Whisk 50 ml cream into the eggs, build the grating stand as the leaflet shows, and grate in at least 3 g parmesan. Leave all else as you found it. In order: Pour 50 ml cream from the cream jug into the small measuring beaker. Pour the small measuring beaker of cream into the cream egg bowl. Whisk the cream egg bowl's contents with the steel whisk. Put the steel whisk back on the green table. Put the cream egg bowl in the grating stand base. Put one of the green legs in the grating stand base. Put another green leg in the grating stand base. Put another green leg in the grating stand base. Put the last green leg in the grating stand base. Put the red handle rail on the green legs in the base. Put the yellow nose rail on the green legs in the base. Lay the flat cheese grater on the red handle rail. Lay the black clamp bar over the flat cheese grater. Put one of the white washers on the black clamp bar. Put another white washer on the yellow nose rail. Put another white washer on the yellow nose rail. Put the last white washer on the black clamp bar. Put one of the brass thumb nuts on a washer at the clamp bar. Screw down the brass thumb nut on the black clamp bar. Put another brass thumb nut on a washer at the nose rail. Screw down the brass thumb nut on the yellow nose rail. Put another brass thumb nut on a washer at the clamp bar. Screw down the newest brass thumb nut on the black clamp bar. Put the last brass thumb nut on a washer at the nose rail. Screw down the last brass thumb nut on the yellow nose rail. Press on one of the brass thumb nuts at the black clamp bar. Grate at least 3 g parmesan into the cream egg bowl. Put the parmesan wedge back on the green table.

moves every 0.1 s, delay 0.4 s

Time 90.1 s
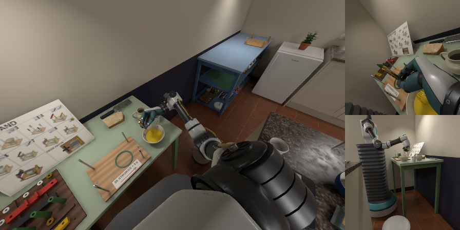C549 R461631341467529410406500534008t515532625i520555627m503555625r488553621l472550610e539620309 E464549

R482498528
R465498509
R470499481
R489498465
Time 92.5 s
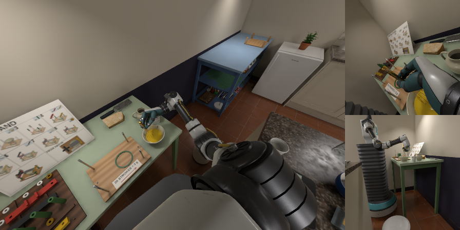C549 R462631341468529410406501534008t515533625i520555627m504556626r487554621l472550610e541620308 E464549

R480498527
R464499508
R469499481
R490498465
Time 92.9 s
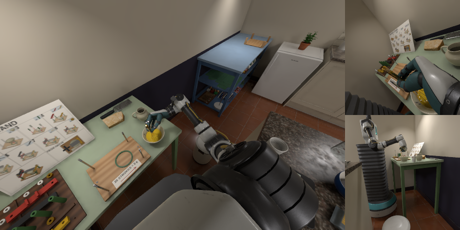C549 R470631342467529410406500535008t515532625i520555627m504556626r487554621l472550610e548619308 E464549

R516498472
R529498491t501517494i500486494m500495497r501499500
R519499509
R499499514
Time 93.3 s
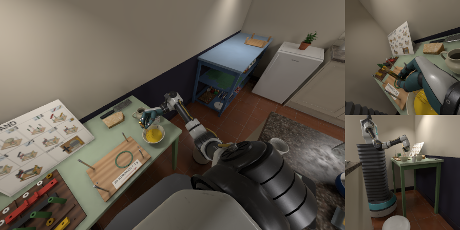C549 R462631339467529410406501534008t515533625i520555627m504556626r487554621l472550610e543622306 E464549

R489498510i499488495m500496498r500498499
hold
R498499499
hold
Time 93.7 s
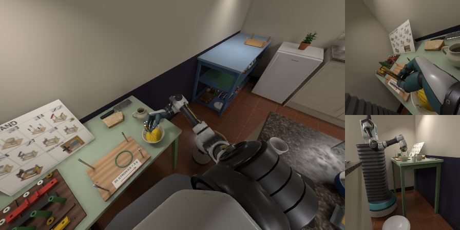C549 R467631339467529410406500535008t515532625i522554626m504555625r487554622l472550610e547621306 E464549

hold
hold
hold
R499499499
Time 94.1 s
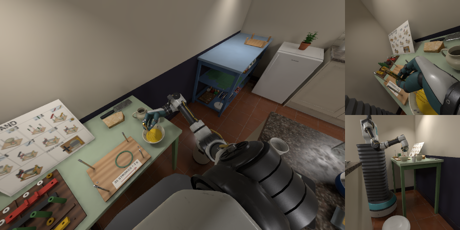C549 R466631341467529410406500534008t515532625i522554626m504555625r487554621l472550610e546621307 E464549

hold
R500499499
hold
hold
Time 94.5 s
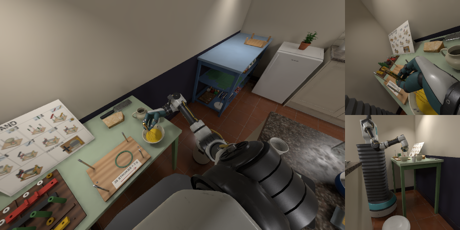C549 R466631341467529410406500534008t515532625i522554626m504555625r487554621l472550610e546621307 E464549

hold
hold
hold
hold
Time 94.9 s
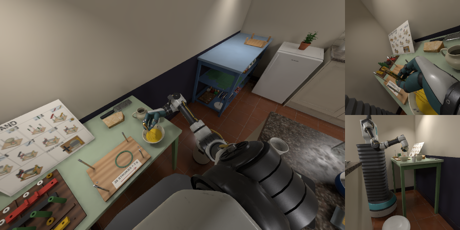C549 R466631341467529410406500534008t515532625i522554626m504555625r487554621l472550610e546621307 E464549

R500475498
R500453499
R501440499503499502500
R504447500505497503500t502518495i498487495m500497499r501498499
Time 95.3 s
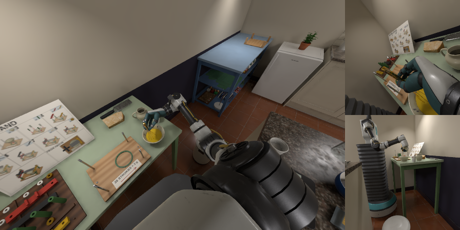C549 R466631341467529410406500534008t515532625i522554626m504555625r487554621l472550610e546621307 E464549

R515464504509495506500
R526479508513492508500
R537493513515491510500
R543498514516491511500
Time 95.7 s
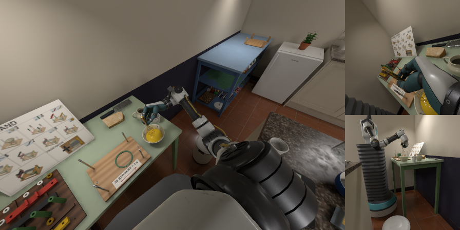C549 R467616341467531411406499534008t515532625i522554626m504555625r487554621l472550610e549618310 E464549

R545501515516491511500
R546502515517491510500
R545502515517491510500
R544503514517491510500
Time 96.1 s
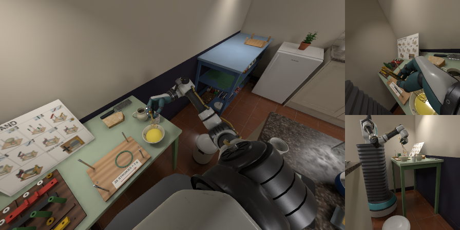C549 R477609345472542414404484523008t515532625i522555626m503556626r488554621l472550610e555611316 E464549

R538503511517490510500
R530502508516491510500
R517500504511493507500
hold
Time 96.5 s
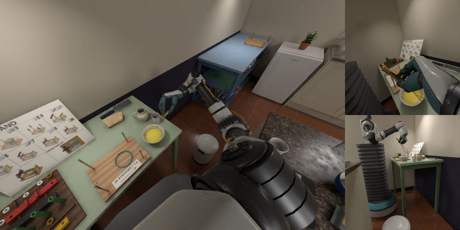C549 R496611352475558423406466505008t515532625i522555626m503556626r488554621l472550610e566602319 E464549

hold
hold
hold
hold
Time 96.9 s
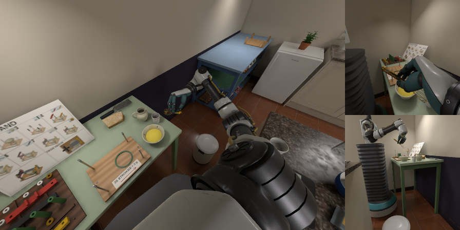C549 R504613355475567430410457491008t515532625i522555626m503556626r488554621l472550610e568598321 E464549

hold
R499498498
hold
hold
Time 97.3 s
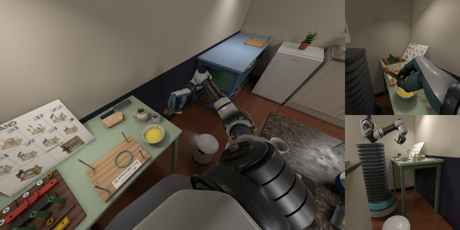C549 R504613355476567430410458491008t515532625i522555626m503556626r488554621l472550610e568598321 E464549

hold
hold
B500500505
B500500513
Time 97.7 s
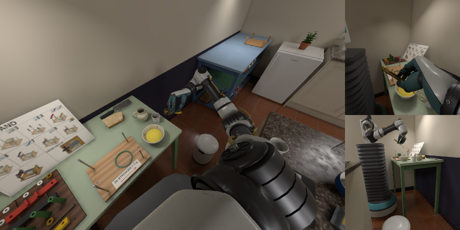C549 R504613355476567430410458491008t515532625i522555626m503556626r488554621l472550610e568599321 E464549

B500500523
B500500532
B500500541
B500500550
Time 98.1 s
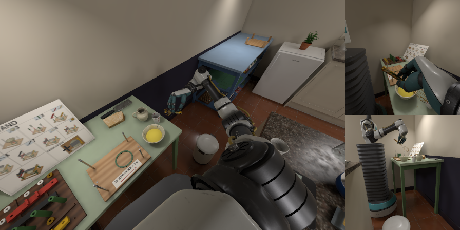C549 R504613355476567430410458491008t515532625i522555626m503556626r488554621l472550610e568599321 E464549

B500500558
B500500565
B500500571
B499500577
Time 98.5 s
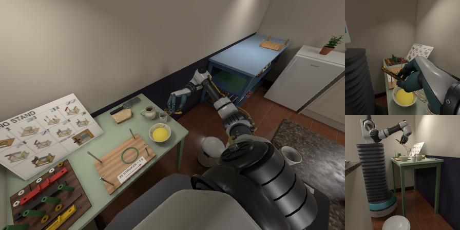C549 R504613355476567430410458491008t515532625i522555626m503556626r488554621l472550610e570599319 E464549

B499500580
B500500584
B500500585
B500500588
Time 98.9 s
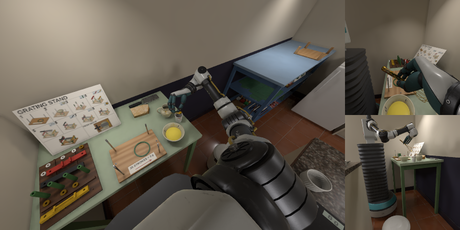C549 R504613355476567430410458491008t515532625i522555626m503556626r488554621l472550610e568599320 E464549

B500500586
B500500586
Ri498486494r500499500 B500500584
B500500579
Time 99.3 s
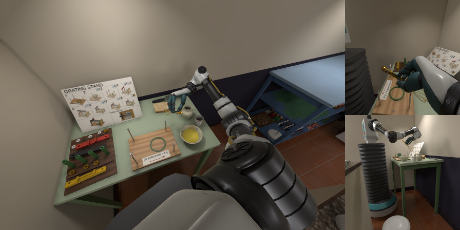C549 R504613355476567430410458491008t515532625i522555626m503556626r488554621l472550610e568599320 E464549

B500500574
B499501569
B499500562
B500500554
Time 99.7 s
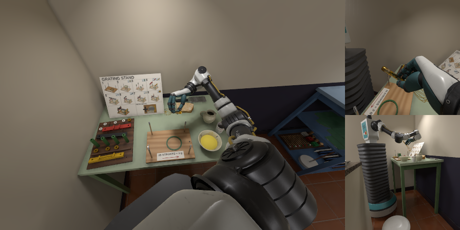C549 R504613355476567430410458491008t515532625i522554626m503556626r488554621l472550610e571599318 E464549

B500500546
B500500537
B500500528
B500500519
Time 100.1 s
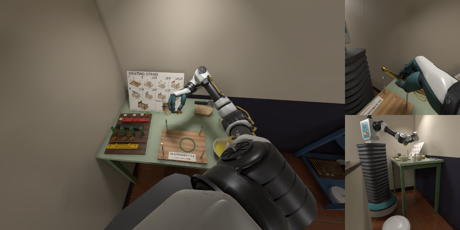C549 R504613355476567430410458491008t515532625i522554626m503556626r487554621l472550610e570599319 E464549

hold
hold
hold
hold
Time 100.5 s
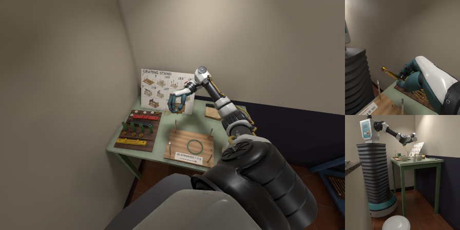C549 R504613355476567430410458491008t515532625i522554626m503556626r487554621l472550610e569599320 E464549

hold
hold
R509502500506496502500
R520506501513493504500
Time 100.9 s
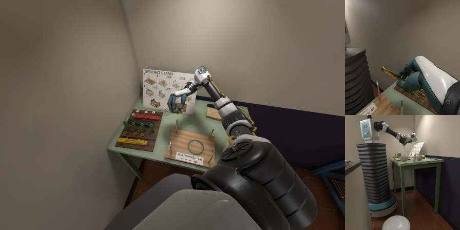C549 R504613355476567430410458491008t515532625i522554626m503556626r487554621l472550610e568599321 E464549

R532511503518492505500t502518494r500498499
R539515503519493506500
R544517504519493506500
R546518504520493505500
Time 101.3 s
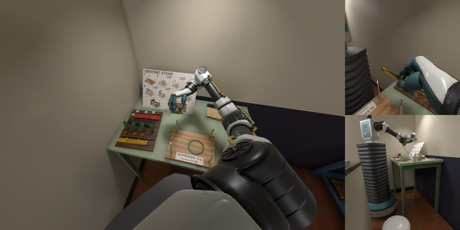C549 R507614355477571433411456484008t515532625i522554626m503556626r487554621l472550610e569598321 E464549

R546518504520493504500
R546519503520493504500
R546519503519492503500
R545519503519492502500
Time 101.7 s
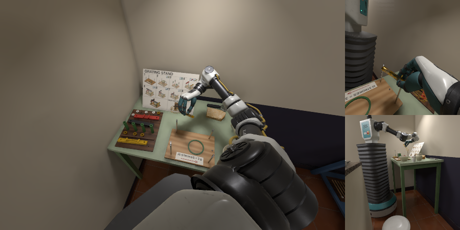C549 R523621358476584451417456466008t515532625i522554626m503556626r487553621l472550610e579592318 E464549

R543519502518490500500
R542519502518489499500
R539519501517487498500
R536519500516486497500
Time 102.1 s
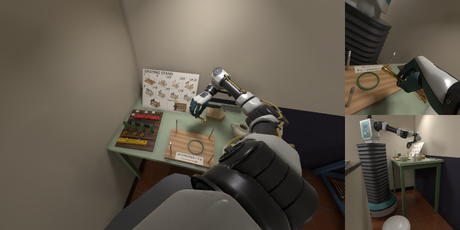C549 R540630360476593471423463448008t515532625i522554626m503556625r487553621l472550610e588583315 E464549

R531519499514484495500
R528518499512483494500
R523518498510482494500
R519518497509482495500
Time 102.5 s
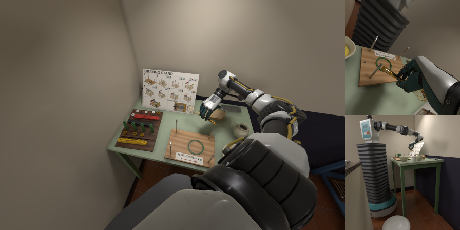C549 R555638362481597488432478430008t515532625i522554626m503556626r487553621l472550610e594576313 E464549

R514521496509482495500
R511523496509482495500
R508529495510482496500
R505533495509484497500
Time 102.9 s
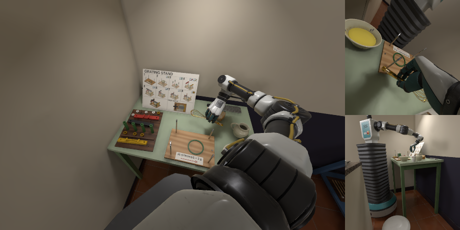C549 R565645363489599499449493415008t515532625i522554626m503556626r487553621l472550610e594577311 E464549

R502532496507488498500
R500527497504493499500
R499521499
R499517499501500500500
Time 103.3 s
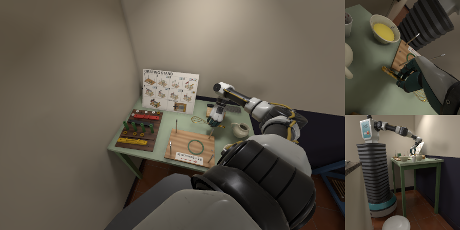C549 R569656362493599509469506405008t515532625i522554626m503556626r487553621l472550610e594583309 E464549

R499510499
hold
Ri498485494m501496498
R499498499
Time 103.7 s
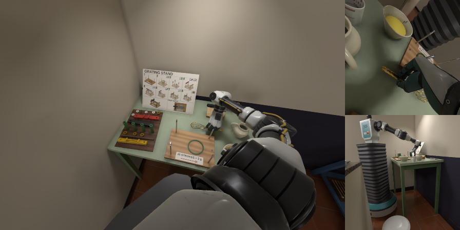C549 R569666361492599512475510404008t515532625i522554626m503556625r487553621l472550610e590592307 E464549

hold
R499499499
R499502499
R499504499
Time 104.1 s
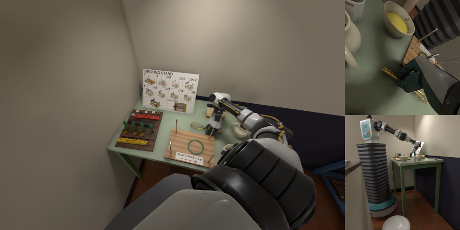C549 R569667361492599512475510404008t516532625i523554626m504555625r487553621l472550610e590593306 E464549

R499505499
R499503500
R499498499
hold
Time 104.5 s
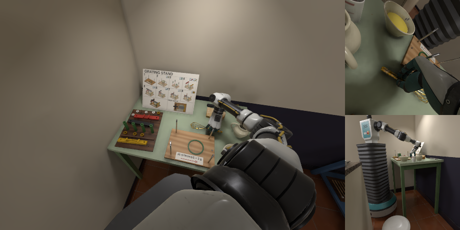C549 R569668361492599512475510404008t516532625i523554626m504555625r487553621l472550610e589594306 E464549

hold
hold
hold
hold
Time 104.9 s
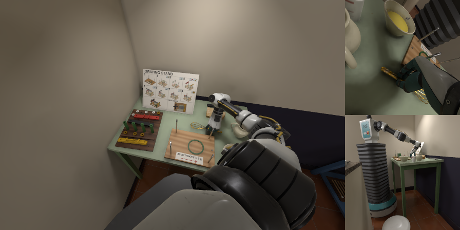C549 R569668362492599512475510404008t516531625i523554626m504555625r487553621l472550610e589595307 E464549

Rt500510498i498492497m500499500
Rt500501500i500499500m500499500r500499500
Rt500498500i500502500m500502500r500502500l500502500
Rt500496500i501504500m500505500r500505500l500505500
